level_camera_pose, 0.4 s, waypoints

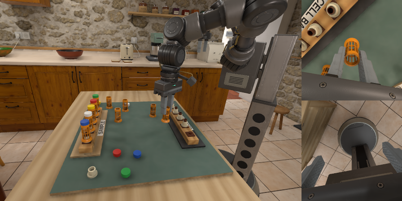R 362 78 1147, 0 100 0, 58 0 82, 110. L 74 267 557, 0 100 0, -71 0 -70, 25. Base. Camera 1222, 2 38 92, 100 -5 0
R590520537500600500558500582110 L519567389500600500429500430025 B500500500

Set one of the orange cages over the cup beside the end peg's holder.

L530560410500600500429500430021
